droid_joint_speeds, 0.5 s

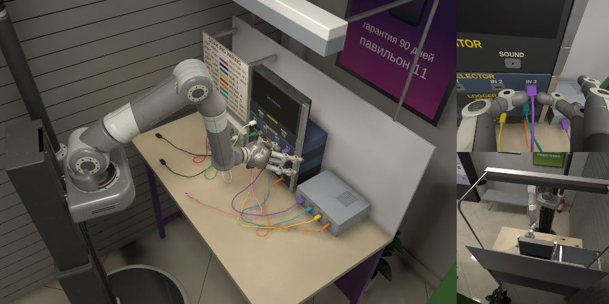R joints 8 53 10 118 13 -72 101, 756 41 222, 94 11 -32, 13 -99 3, 12, tips 0 -20 158, 30 95 177, 0 16 161, -30 94 176. Torso joints 953. Camera 146 -994 1338, 25 68 -69, 94 -35 0

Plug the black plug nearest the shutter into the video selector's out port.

[0.00, -0.17, 0.00, 0.23, 0.02, -0.06, 0.05, 0.84, 0.000, -0.010, 0.000, 0.000, 0.036, -0.018, 0.000, 0.011, 0.000, 0.000, 0.040, -0.022, 0.003]
